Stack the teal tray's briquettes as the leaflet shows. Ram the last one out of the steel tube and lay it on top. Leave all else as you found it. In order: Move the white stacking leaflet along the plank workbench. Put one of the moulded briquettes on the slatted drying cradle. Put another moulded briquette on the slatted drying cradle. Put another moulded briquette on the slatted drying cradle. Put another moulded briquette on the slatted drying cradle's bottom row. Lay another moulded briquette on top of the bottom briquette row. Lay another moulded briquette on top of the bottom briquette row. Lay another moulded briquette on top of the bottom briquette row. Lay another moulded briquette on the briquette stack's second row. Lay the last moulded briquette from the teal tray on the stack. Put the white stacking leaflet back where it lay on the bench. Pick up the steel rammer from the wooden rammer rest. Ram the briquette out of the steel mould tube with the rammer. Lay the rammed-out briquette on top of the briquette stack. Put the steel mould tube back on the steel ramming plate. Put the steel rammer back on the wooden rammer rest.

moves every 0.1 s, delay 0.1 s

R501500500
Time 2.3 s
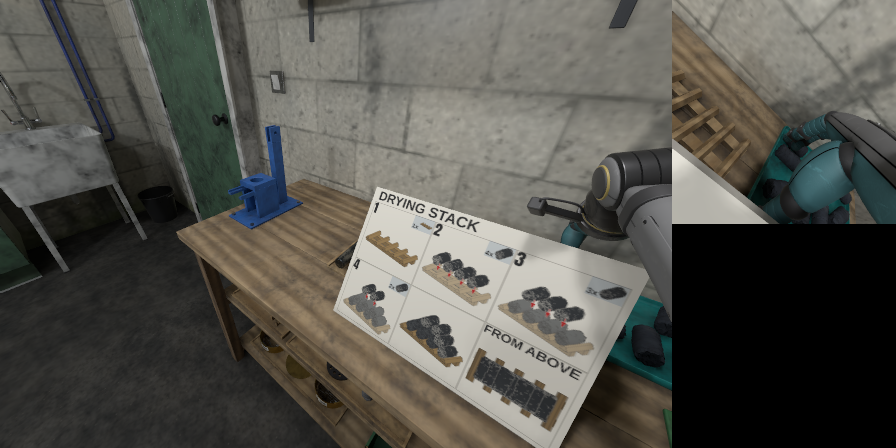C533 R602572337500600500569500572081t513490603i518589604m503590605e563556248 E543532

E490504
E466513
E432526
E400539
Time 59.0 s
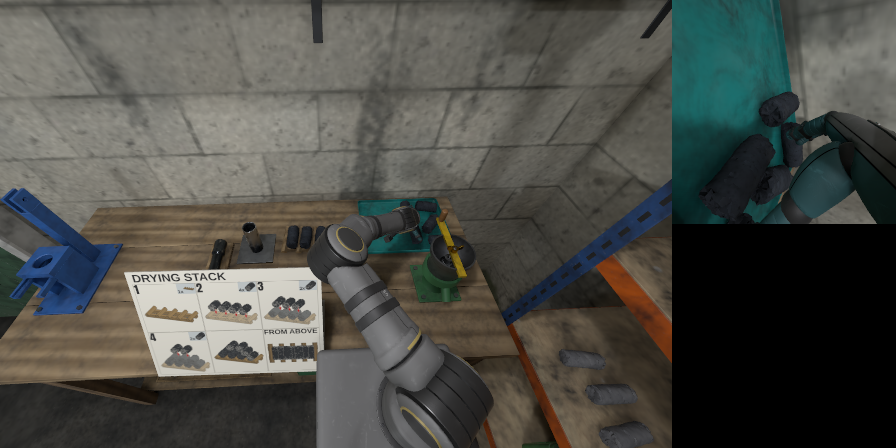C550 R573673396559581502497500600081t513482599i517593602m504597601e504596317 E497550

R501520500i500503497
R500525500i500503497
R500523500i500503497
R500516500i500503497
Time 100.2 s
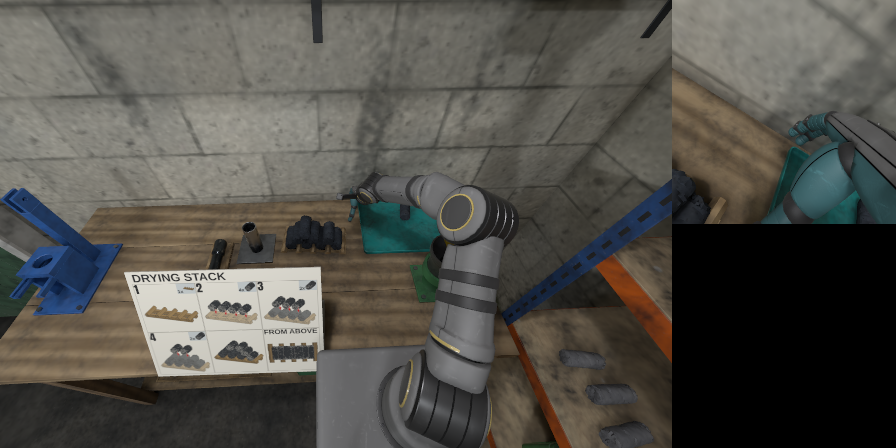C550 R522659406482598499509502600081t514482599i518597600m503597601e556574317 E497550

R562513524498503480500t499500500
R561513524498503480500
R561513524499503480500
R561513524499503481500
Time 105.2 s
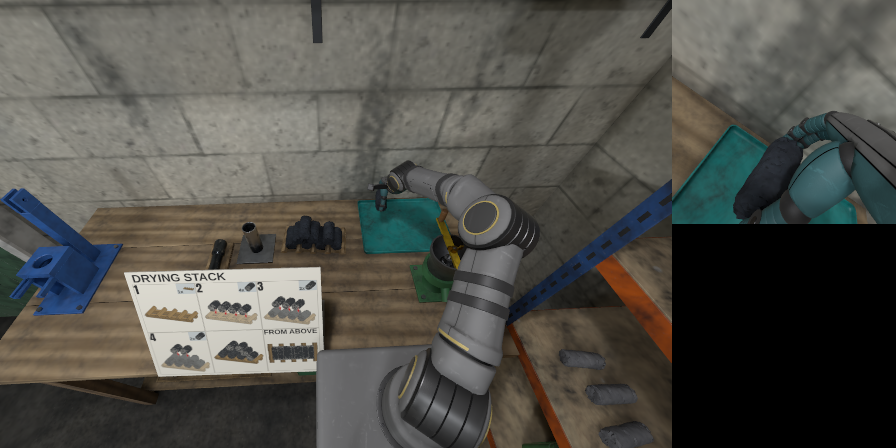C550 R537655409482598500510501600079t514492603i519584604m503583605e565576314 E497550

R439497471501497520500
R439497471501497520500
R439497471501496520500
R439498471501496519500
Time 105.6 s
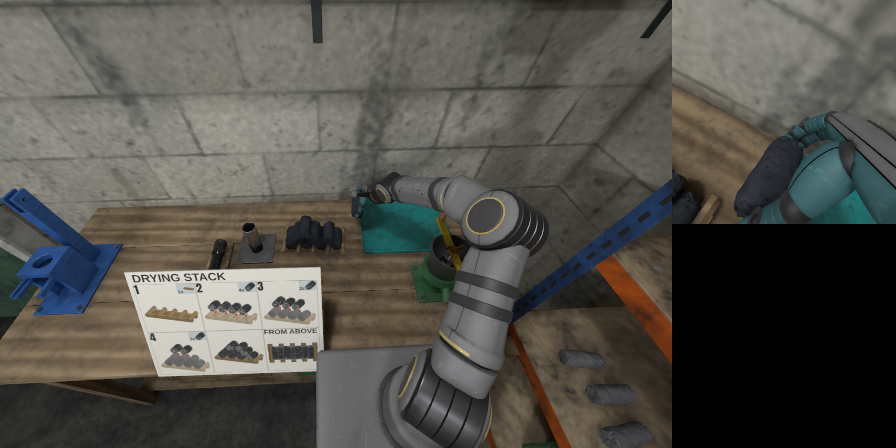C550 R517653400462592501506501600080t514493604i519585604m503585605e563571312 E497550

R440500471501497518500
R445506474501497518500
R452512477501497518500
R466519484501497515500e484507511
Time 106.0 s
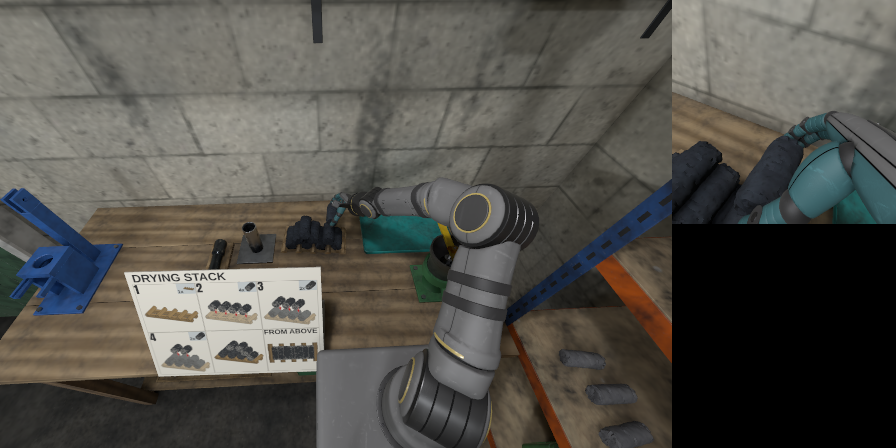C550 R498654392444583501502500600079t514494604i519586603m503585605e557568312 E497550

R480521490501498511500e488510511
R491516495
hold
R499503499500500501500
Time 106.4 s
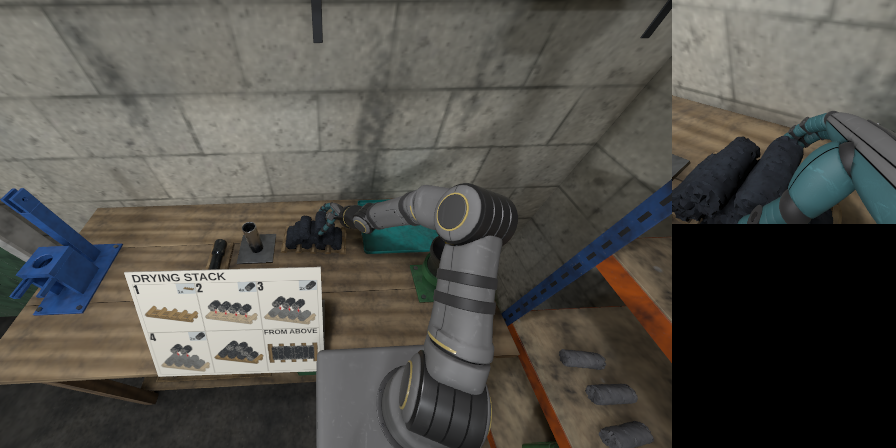C550 R492660390436577501500499600079t514494604i519586603m503585605e553571315 E497550

hold
hold
hold
R501504499
R501508499
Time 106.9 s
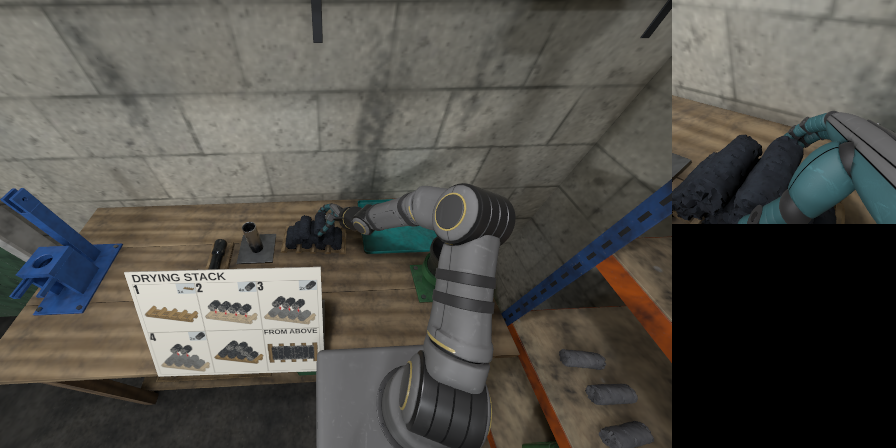C550 R492660389436577501500499600079t514494604i519586603m503585605e553571316 E497550

R501510498
R501509498
R501506499
R500503499499500501500
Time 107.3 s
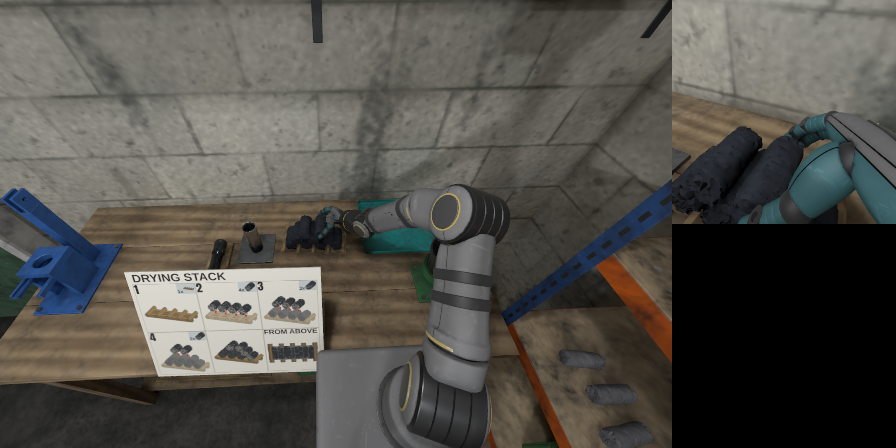C550 R492663389436577501500499600079t514494604i519586603m503585605e552572317 E497550

hold
hold
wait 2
R500501500t499507501i500490502m500490501
R500502500t500499500i500500501m500499500
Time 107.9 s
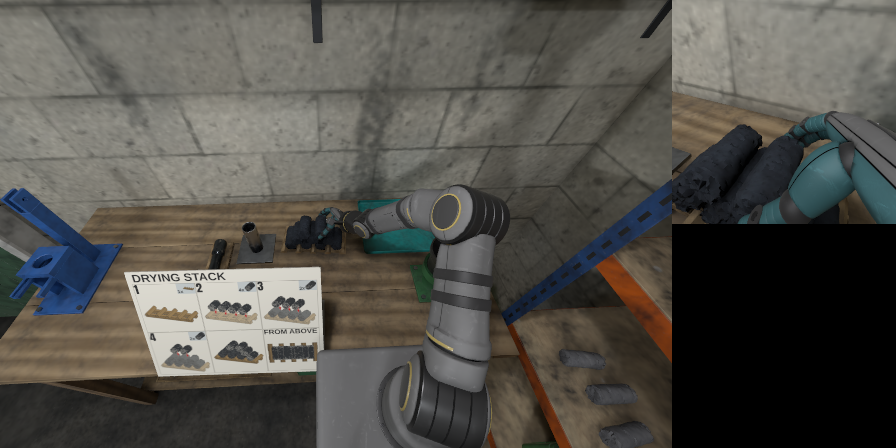C550 R492664389435576500501500600079t514494604i519586603m503585605e553573317 E497550

Ri500501500m500501500
R500500500t500499500i500501500m500501500
R500491500t500499500m500501500
R500481500t500499500i500501500m500502500
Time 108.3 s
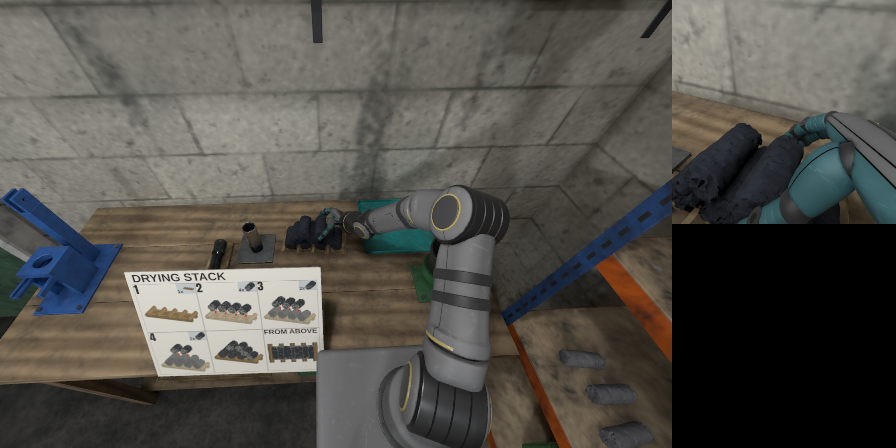C550 R492664389435576500500500600081t514491603i519589603m503588604e553573317 E497550

R500471500t499495498i500507498m500507498
R501467500t499494497i499506498m500508497
R501474500t499495498i499503499m500504499
Rt500498499
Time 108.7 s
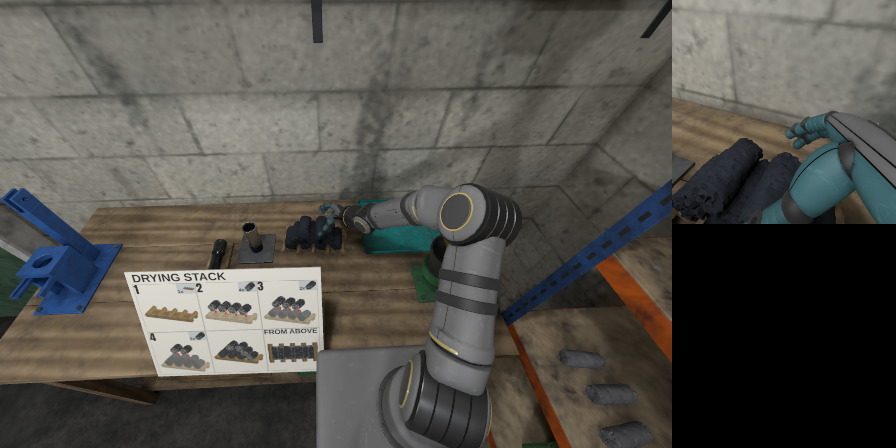C550 R492655389436576500500500600081t514486601i518595601m503595603e556569313 E497550

Rt501500500i500499501
hold
Rt499500500i500499500
hold
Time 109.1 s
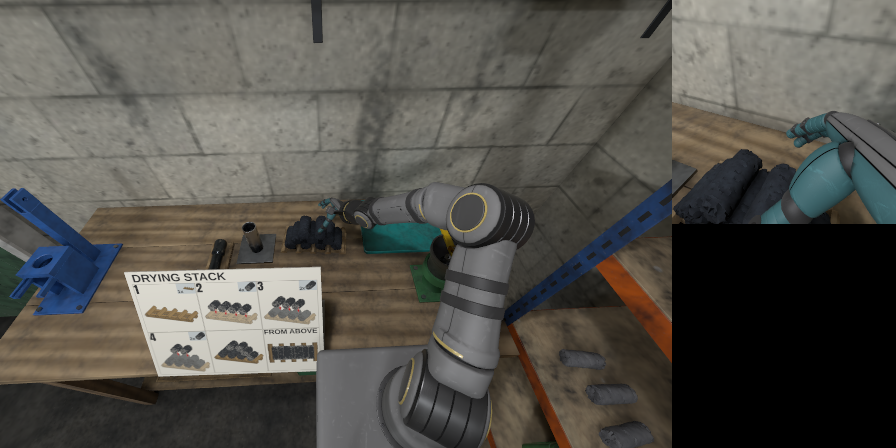C550 R492653389436576500500500600081t514485601i518594602m503594603e557568312 E497550

R499495499499499499500t499506502i500492503m500494502
R496486496497498497500t499511503i500489503m500488502
R489476489493497493500t500511503m500488502
R480467480489496489500t500508502i500492501m500490501
